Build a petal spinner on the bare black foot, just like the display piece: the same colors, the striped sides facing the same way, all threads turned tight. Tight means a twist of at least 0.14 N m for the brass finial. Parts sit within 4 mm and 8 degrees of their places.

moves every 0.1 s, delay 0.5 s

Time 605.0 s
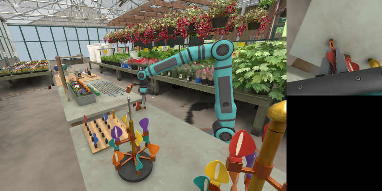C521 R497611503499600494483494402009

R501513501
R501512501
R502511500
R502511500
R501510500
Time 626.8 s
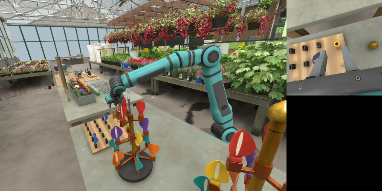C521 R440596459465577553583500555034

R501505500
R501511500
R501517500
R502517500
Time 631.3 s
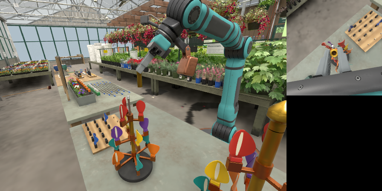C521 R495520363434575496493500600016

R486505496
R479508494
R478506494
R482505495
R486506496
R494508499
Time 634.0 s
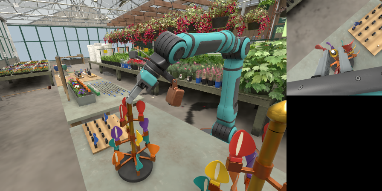C521 R483546359434575495493500600029

R524472501
R519476506500500499521
R509487516500501499500
R498505530500502498500
R492521544500504496500
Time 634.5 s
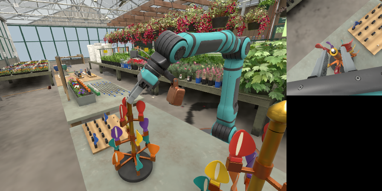C521 R485545359434575495493500600029

R491530554500507493500
R491535558500509491500
R491536559500511489500
R492537559499512488500
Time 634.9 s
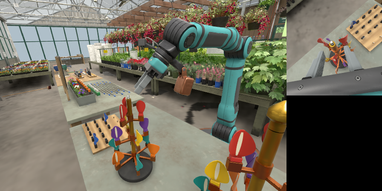C521 R492537362435576496493500600051

R492537559498513487500
R492537559498513487500
R492537559498513487500
R492537558497513487500
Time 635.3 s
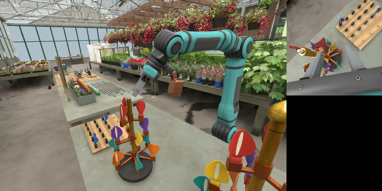C521 R487547380441581500501500600050

R493537558497513488500
R493536558496513488500
R493536557496513488500
R492536557495513488500
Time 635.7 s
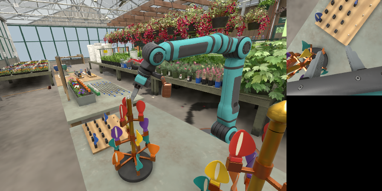C521 R483562402456589507517501599050

R492536557495513489500
R492536557494512489500
R492536556494511490500
R491536556495510492500
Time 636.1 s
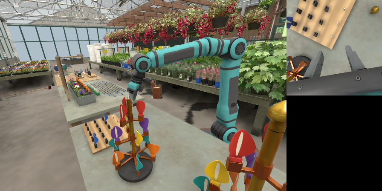C521 R479576424472596509533501594050

R491534556497508494500
R491533555498505496500
R492529548499503498500
R493522537
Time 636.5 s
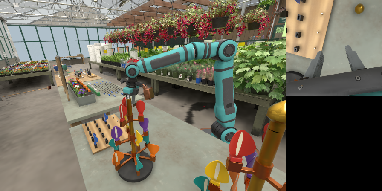C521 R474591446489599505549501587050

R496513523
R499505511500500500500
hold
hold
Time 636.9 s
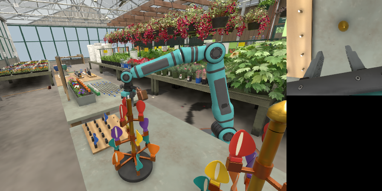C521 R469605467499600500558500582050

hold
R501506500
R500515501
R500522501
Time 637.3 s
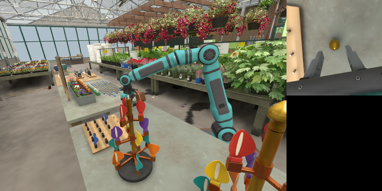C521 R467611478500600500559500581050

R501523501
R502519500
R501513500
R501507500
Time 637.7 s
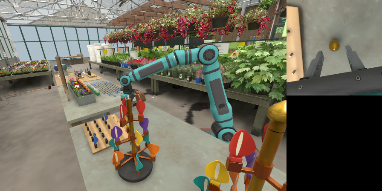C521 R467613478500600500559500581050

R501502500500500500460
R501499500500500500460
R501498500500500500460
hold
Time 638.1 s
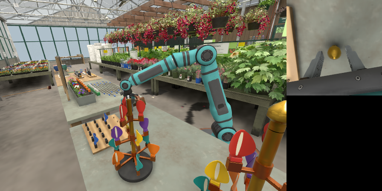C521 R467622478500600500559500581050

R501497500
R502488499
R504476495
R509463482500499500500
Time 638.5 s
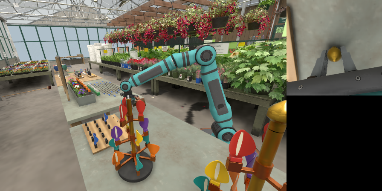C521 R467623478500600500559500581030

R514455469500498500500
R518452457500496500500
R521454451500494500500
R523457448500492500500
R524459447500491500500
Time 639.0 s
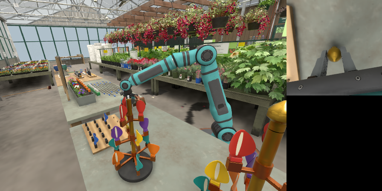C521 R467620477500600500559500581029

R523459447499490500500
R522459446499489500500
R520458445499489500500
R517458444500489500500
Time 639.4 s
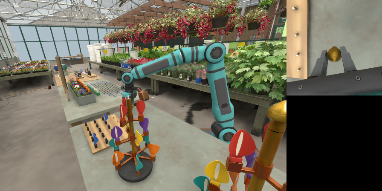C521 R473603463500600500555500584029

R513458444500489500500
R510459444500489500500
R507458443499489500500
R504458442499488500500
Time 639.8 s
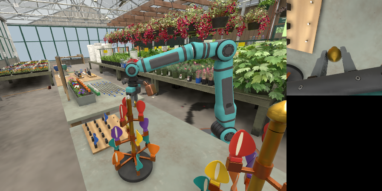C521 R482588443500600500544500590029

R500458442499488499500
R497459442500489499500
R494459443500489500500
R493459443499490500500
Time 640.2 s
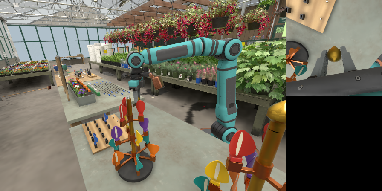C521 R488572422499600501530499595029

R491459443499491500500
R491460442499493500500
R491460443500494501500
R492462447
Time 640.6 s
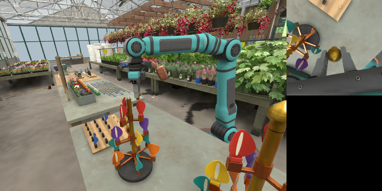C521 R490557400500600501516499599029

R493469457499498500500
R495478469499499500500
R498487483
hold
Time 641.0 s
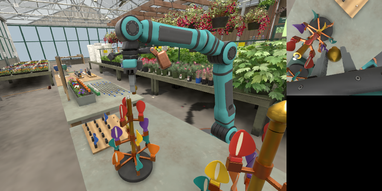C521 R487541378500600500504499600029

hold
hold
hold
R500506500
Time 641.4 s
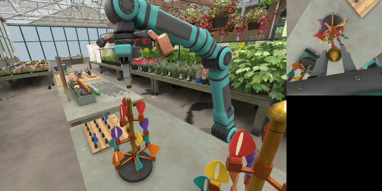C521 R485530361500600500500500600029

R499512500
R500515501
R501513501
R501511500
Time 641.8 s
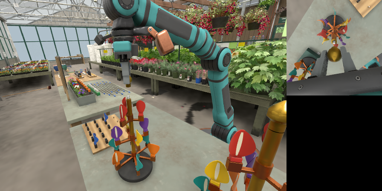C521 R485528359500600500500500600029

R501510500
R501509500
R502508500
R502504500
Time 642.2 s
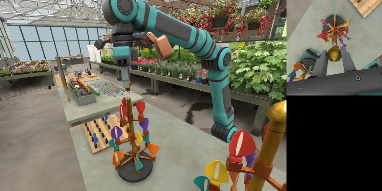C521 R484533359500600500500500600029

hold
hold
R502500500500523500500
R502500500500546500500
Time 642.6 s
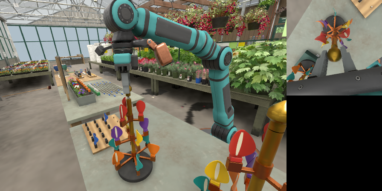C521 R484537359500600500500500600029

R502500500500561500500
R502500500500562500500
R501500500500563500500
R501500499500563500500
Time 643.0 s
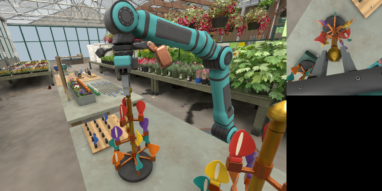C521 R484539359500600500500500600029

R501500499500563500500
R501500499499563500500
R501500499499563501500
R500499499500563501500
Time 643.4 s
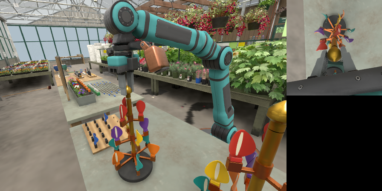C521 R484539359500600500564500577029

R500499499500562501500
R500499499500562501500
R500499499500563501500
R500499499500563501500
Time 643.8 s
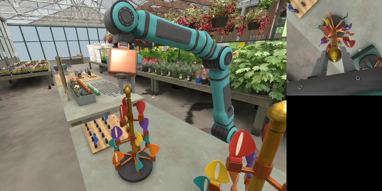C521 R484539359500600500600500505029

R500499500500563501500
R500499500500563501500
R500499500500563501500
R499499500500563501500
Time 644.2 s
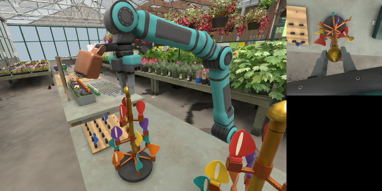C521 R484539359501600500571500430029

R499499500500563501500
R499499501500563501500
R499499501500563501500
R500499501500563501500
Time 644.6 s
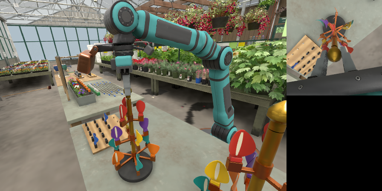C521 R484539359501600500496500400029

R500499501501563501500
R500499501500563500500
R500499502500563500500
R500499502500559500500
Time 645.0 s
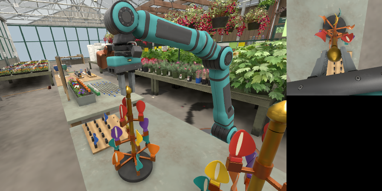C521 R484539359500600500424500436029

R501499502500540500500
R501499501500518500512
hold
hold
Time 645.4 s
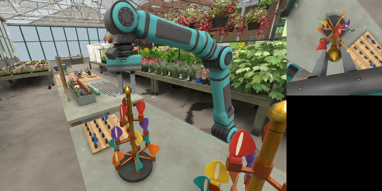C521 R484539359500600500401500513029

hold
R502499500501496500500
R502499500501477500500
R501499500500456500500
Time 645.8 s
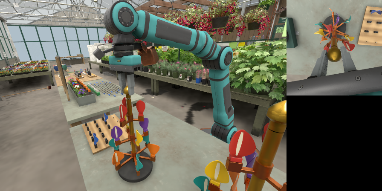C521 R484539359500600500423500564033

R501498501500443500500
R501498501500439500500
R502498500500438501500
R502499500500438501500
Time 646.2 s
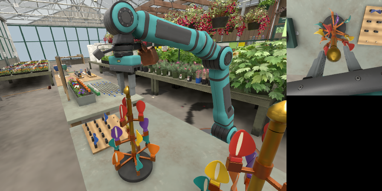C521 R484539359500600500422500563041

R502498500500439501500
R502499500500439500500
R502499500500439500500
R502499500500439500500
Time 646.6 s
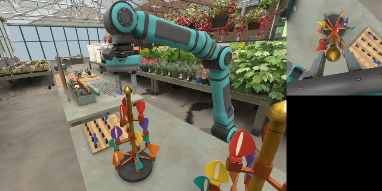C521 R484539359501600500400501502041

R502498500500439501500
R501498500500439501500
R501498501500439500500
R501499501500439500500
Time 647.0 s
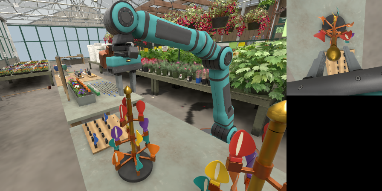C521 R484539359500600500431500428041

R501499501499438500500
R502499500499438500500
R502498500500439500500
R502499500500439500500
